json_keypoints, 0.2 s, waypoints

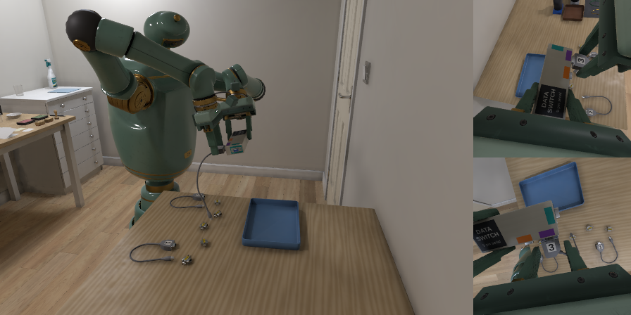R 419 -294 237, 20 7 -98, 15 -99 -4, 46. L 458 -208 247, 27 -55 -79, -96 -16 -22, 52. Camera 787 -1128 559, -32 87 -36, 94 34 -1
{"right": {"points": [394.9, -302.2, 354.6, 413.8, -261.6, 238.4, 423.9, -326.8, 236.1]}, "left": {"points": [425.7, -141.9, 342.2, 423.7, -213.7, 239.6, 492.8, -202.2, 255.3]}}

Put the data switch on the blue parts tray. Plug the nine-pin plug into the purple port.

{"right": {"points": [395.1, -302.4, 356.5, 413.6, -261.5, 240.5, 424.3, -326.5, 238.0]}, "left": {"points": [425.8, -140.5, 342.0, 428.5, -212.2, 241.0, 487.9, -202.0, 254.2]}}
